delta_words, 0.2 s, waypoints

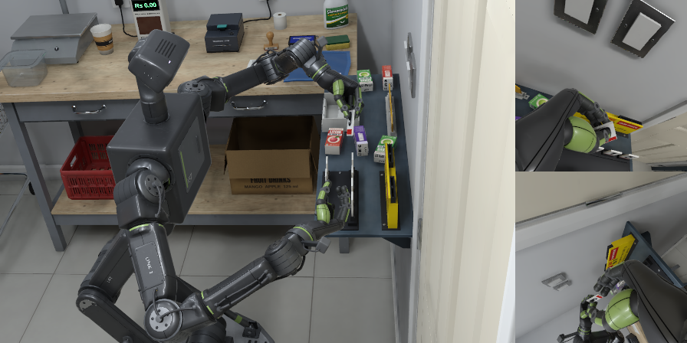R 84 980 1276, 24 -54 81, 69 68 24, 27, tips 15 26 125, 24 68 126, 7 67 126, -10 41 66, -21 39 59. L 155 960 1570, 7 55 -83, -94 -24 -24, 0, tips 15 -38 124, 24 -53 125, 6 -53 125, -10 -43 56, -22 -42 51. Base. Camera 1188, -6 58 81, 100 10 0

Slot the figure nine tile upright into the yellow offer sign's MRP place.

R away 1 open 1t500500500i500500501m500500500r500500500l501500500 L right 8 down 8 away 2 tipaway 7 cw 4 tipright 4t501491497i499503499m499505498r500500500l501502501 B500500500
